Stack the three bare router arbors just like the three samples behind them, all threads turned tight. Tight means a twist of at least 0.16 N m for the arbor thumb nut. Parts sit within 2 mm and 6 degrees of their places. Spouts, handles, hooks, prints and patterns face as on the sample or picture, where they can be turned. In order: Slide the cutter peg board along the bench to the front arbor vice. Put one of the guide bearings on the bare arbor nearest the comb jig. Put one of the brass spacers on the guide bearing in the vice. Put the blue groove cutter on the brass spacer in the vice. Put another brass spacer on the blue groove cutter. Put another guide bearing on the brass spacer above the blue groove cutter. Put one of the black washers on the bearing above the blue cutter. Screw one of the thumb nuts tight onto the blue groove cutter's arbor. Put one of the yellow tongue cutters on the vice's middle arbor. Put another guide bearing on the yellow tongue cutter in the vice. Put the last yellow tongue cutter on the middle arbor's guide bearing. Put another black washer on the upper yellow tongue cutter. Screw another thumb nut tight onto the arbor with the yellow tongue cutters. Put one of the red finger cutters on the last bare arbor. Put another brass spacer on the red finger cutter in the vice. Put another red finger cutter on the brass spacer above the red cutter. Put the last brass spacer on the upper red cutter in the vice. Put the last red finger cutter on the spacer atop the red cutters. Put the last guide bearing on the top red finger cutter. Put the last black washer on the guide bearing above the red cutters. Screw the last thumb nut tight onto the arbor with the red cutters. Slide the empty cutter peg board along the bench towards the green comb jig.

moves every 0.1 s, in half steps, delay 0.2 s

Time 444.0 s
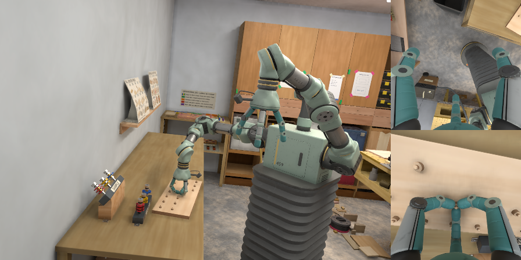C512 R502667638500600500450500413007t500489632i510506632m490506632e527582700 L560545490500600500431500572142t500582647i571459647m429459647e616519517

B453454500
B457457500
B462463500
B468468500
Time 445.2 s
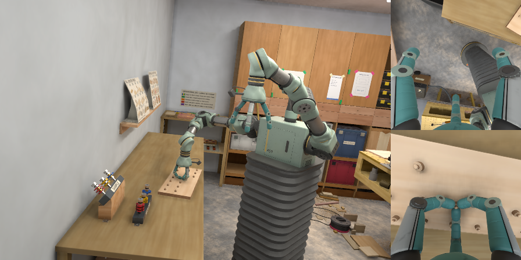C512 R501667684500600501450501413007t500489632i510506632m490506632e526582746 L560546534500600501430499572142t500582647i571459647m429459647e615519564

B492448500
B491445500
B491446500
B492449500
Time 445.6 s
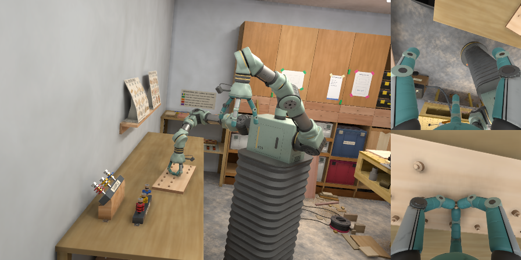C512 R487667705500600500450500413007t500489632i510506632m490506632e514582763 L545545557500600500431500572142t500582647i571459647m429459647e604519581

B494455500
B495464500
B496476500
B498487500
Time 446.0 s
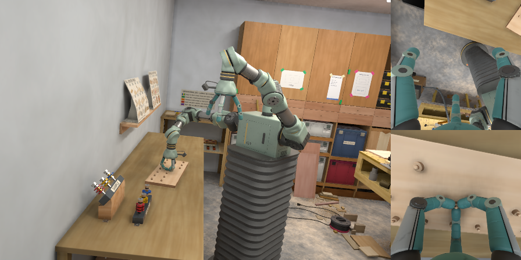C512 R478667718500600500450500413007t500489632i510506632m490506632e503582778 L535545570500600500431500572142t500582647i571459647m429459647e593519596

hold
hold
hold
hold
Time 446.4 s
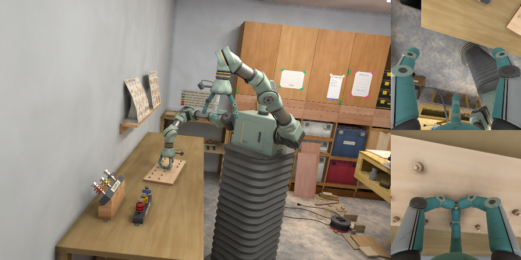C512 R476667721500600500450500413007t500489632i510506632m490506632e501582781 L534545572500600500431500572142t500582647i571459647m429459647e591519599

hold
hold
hold
hold
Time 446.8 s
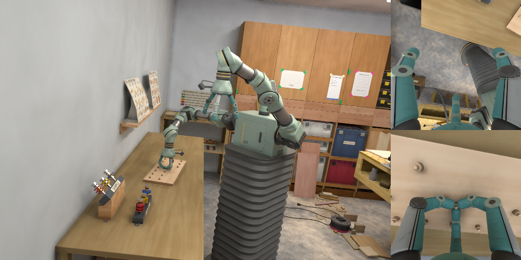C512 R476667720500600500450500413007t500489632i510506632m490506632e501582781 L534545572500600500431500572142t500582647i571459647m429459647e591519599

hold
R493496520
R478496542 L506500502
R463496572500500503500
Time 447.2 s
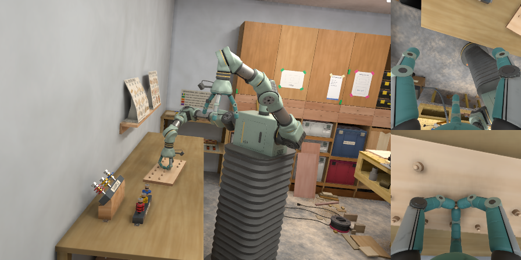C512 R476667721500600500450500413007t500489632i510506632m490506632e501582781 L534545572500600500431500572142t500582647i571459647m429459647e591519599

R452496591
R447496602500500506500
R443496607
R443496610
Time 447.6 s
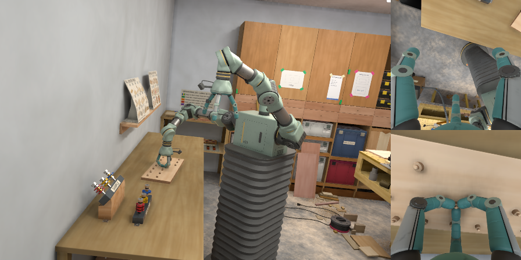C512 R469667734499600500450499413007t500489632i510506632m490506632e505576785 L534545572500600500431500572142t500582647i571459647m429459647e590519599

R443496610502500504500
R441496608t500515489i479487479m520486480
R441496611500500506500
R441496611
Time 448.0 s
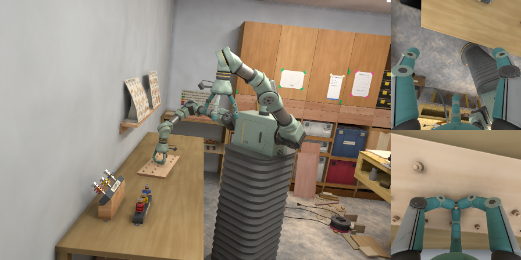C512 R461667748497600500451499413007t500489632i510506632m490506632e508571788 L534545572500600500431500572142t500582647i571459647m429459647e590519599

R441496611500502506500
R441496611
R443496607502500504500
R449496597502500504500
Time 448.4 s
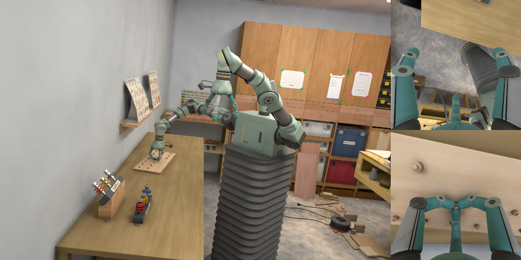C512 R452667764496600499450497413007t500489632i510506632m490506632e509569789 L534545572500600500431500572142t500582647i571459647m429459647e590519599

R460496582
R475496555502500504500
hold
hold
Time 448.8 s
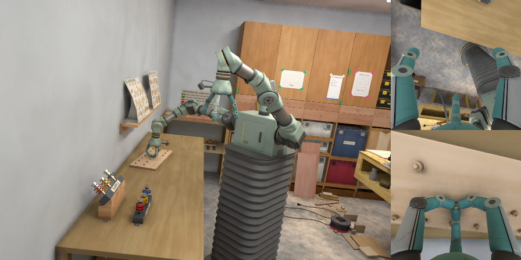C512 R445667777495600500450497413007t500489632i510506632m490506632e508571789 L534545572500600500431500572142t500582647i571459647m429459647e590519599

hold
R500496506
hold
Rt500511492i483490485m516489485
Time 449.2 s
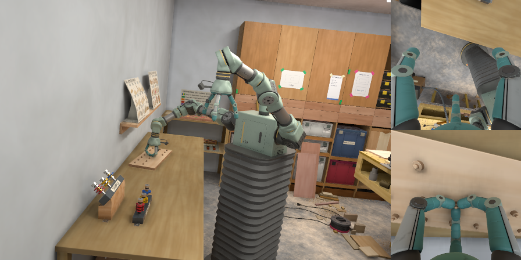C512 R444667778494600500450497413007t500489632i510506632m490505632e508571789 L534545572500600500431500572142t500582647i571459647m429459647e590519599

Rt500504498i494496496m506496496
Rt500499500i501500500m499500500
Rt500498500i502501500m498501500
Rt500496500i503502500m497502500
Rt500496500i503502500m497502500
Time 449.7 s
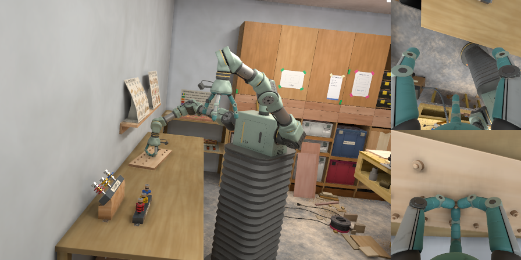C512 R444667779494600500450497413010t500487633i511507633m489506633e508571789 L534545572500600500431500572142t500582647i571459647m429459647e590519599

Rt500488501i511506500m490506500
Rt500486501i512507500m488507500
Rt500487501
Rt500490501i505503500
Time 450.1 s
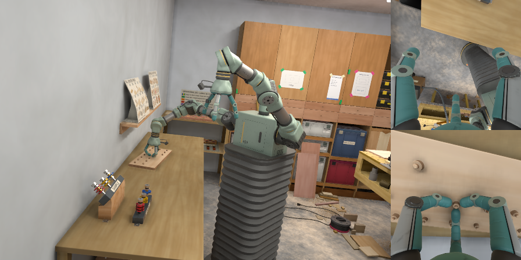C512 R444667779494600500450497413033t500476633i521512632m479512633e508571789 L534545572500600500431500572142t500582647i571459647m429459647e590519599

hold
Ri497498499m503498499
Rt500503500i491495496m509495496
Rt500508498i487492493m513493493
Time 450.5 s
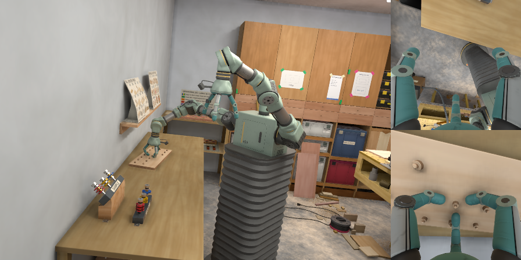C512 R444667779494600500450497413040t500469633i523513632m477513632e508571789 L534545572500600500431500572142t500582647i571459647m429459647e590519599

R503494500t500508497
R504476498t500499500i507504503m493504503
R508452499
R524424500t500496502e525462520
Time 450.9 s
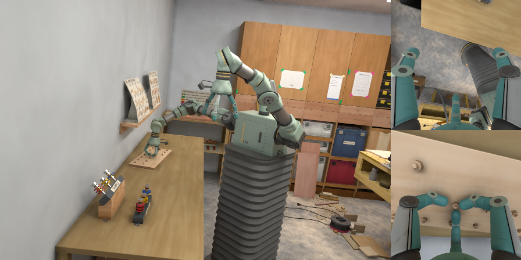C512 R444665779494600500450497413026t500475631i516509629m484510629e508571789 L534545572500600500431500572142t500582647i571459647m429459647e590519599

R543406500e541446529
R565398499500500497500i502501501
R586400499
R598404498500500494500
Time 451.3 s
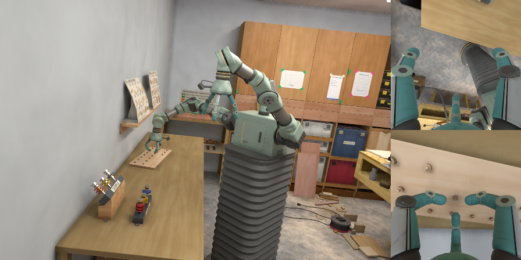C512 R450652778494600501450497413040t500472633i524514632m476514632e515563793 L534545572500600500431500572142t500582647i571459647m429459647e590519599

R606406498498500493500
R606410498499500492500
R603414498499500492500
R588426498
